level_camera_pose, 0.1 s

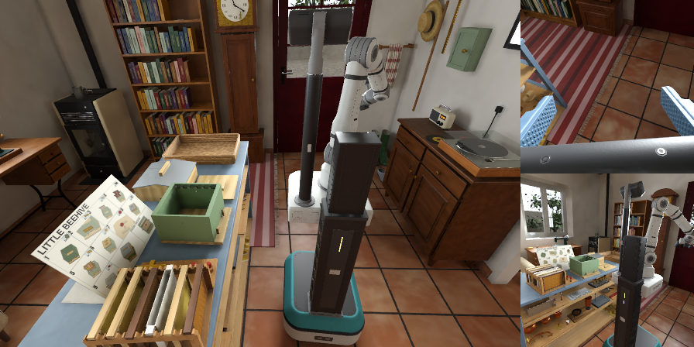R 500 465 1366, -34 57 75, 91 1 41, 110. Base. Camera 1647, -2 55 84, 100 4 0
R625616592466557575591501541110 B500500500

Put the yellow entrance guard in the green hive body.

B517500553
